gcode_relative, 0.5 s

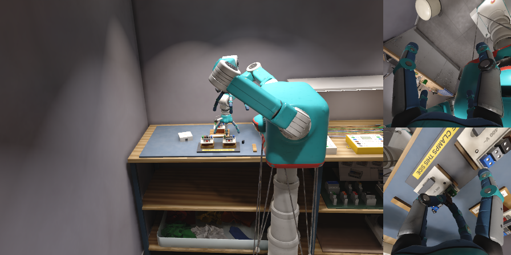R 301 -414 108, -1 -1 -100, -1 -100 1, 10, tips 0 -12 121, 76 0 121, 0 12 122, -75 0 122. L 271 60 426, 1 50 -87, -1 -87 -50, 126, tips 0 73 123, 73 0 123, 0 -73 123, -73 0 123. Base. Camera 272 1370 864, 13 -92 -37, -99 -11 -7

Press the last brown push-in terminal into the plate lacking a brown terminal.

T1 G91 G1 X-0.1 Y0.1 Z-20.0 A0.0 B0.0 C0.0 S0.1
